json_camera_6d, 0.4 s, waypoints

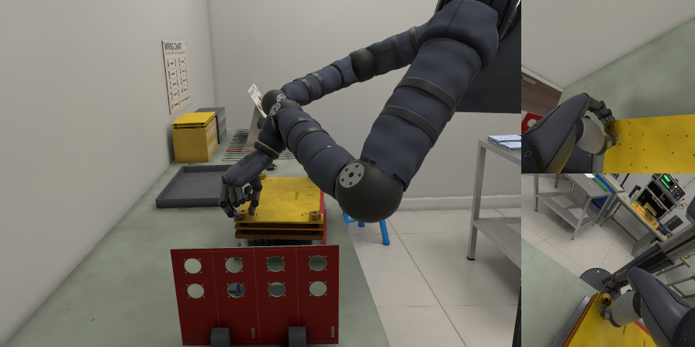R 152 -1 1146, 5 96 29, 100 -4 -4, 17, tips 15 32 124, 24 64 125, 6 63 124, -10 41 61, -21 40 56. L -39 81 909, 6 95 29, 95 -14 29, 18, tips 15 -29 124, 23 -62 125, 6 -62 125, -10 -40 63, -21 -39 57. Base. Camera 448, -5 -96 -29
{"right": {"position": [0.152, -0.001, 1.146], "rotation": [0.024, -0.291, 0.957, 0.999, -0.040, -0.037], "gripper": 0.017, "thumb": [0.015, 0.032, 0.124], "index": [0.024, 0.064, 0.125], "middle": [0.006, 0.063, 0.124], "ring": [-0.010, 0.041, 0.061], "little": [-0.021, 0.040, 0.056]}, "left": {"position": [-0.039, 0.081, 0.909], "rotation": [-0.319, -0.261, 0.911, 0.946, -0.145, 0.290], "gripper": 0.018, "thumb": [0.015, -0.029, 0.124], "index": [0.023, -0.062, 0.125], "middle": [0.006, -0.062, 0.125], "ring": [-0.010, -0.040, 0.063], "little": [-0.021, -0.039, 0.057]}, "base": [0.000, 0.000, 0.000]}

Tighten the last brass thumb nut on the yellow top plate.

{"right": {"position": [0.153, -0.001, 1.146], "rotation": [0.723, -0.231, 0.651, 0.690, 0.182, -0.701], "gripper": 0.002, "thumb": [0.017, 0.049, 0.117], "index": [0.022, 0.055, 0.122], "middle": [0.006, 0.057, 0.122], "ring": [-0.010, 0.041, 0.057], "little": [-0.021, 0.040, 0.052]}, "left": {"position": [-0.039, 0.082, 0.909], "rotation": [0.447, -0.287, 0.847, 0.892, 0.077, -0.445], "gripper": 0.002, "thumb": [0.017, -0.053, 0.115], "index": [0.022, -0.053, 0.121], "middle": [0.006, -0.052, 0.120], "ring": [-0.010, -0.040, 0.059], "little": [-0.021, -0.039, 0.054]}, "base": [0.000, 0.000, 0.000]}
